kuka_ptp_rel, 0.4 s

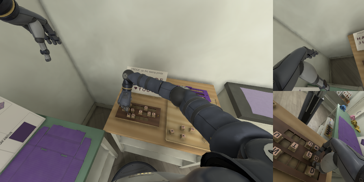R joints 59 10 -71 57 92 -97 -111, 490 -37 53, 0 0 -100, -90 44 0, 14, tips 15 26 125, 15 67 126, 7 44 66, -10 41 59, -22 41 54. L joints 99 46 -62 106 73 -101 53, 537 203 474, 0 0 -100, -100 0 0, 96, tips 15 12 123, 21 -106 124, 4 -106 125, -13 -107 122, -28 -104 102. Torso joints 818. Base. Camera 126 -16 665, 63 -13 -77, -21 -98 0

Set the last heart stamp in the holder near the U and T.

R: PTP_REL {A1 -3.42, A2 13.64, A3 3.98, A4 19.50, A5 2.21, A6 -0.22, A7 9.81}
R: GRIP(17.6)
R: SET_thumb({thumb_x -0.1, thumb_y -1.7, thumb_z 0.0})
R: SET_index({index_x -0.2, index_y 1.5, index_z 0.0})
R: SET_middle({middle_x -0.2, middle_y -0.5, middle_z 3.4})
R: SET_ring({ring_x 0.1, ring_y 0.0, ring_z 2.7})
R: SET_little({little_x -0.3, little_y -0.1, little_z 2.3})
L: PTP_REL {A1 0.09, A2 -0.16, A3 -0.02, A4 0.03, A5 -0.01, A6 -0.12, A7 0.14}
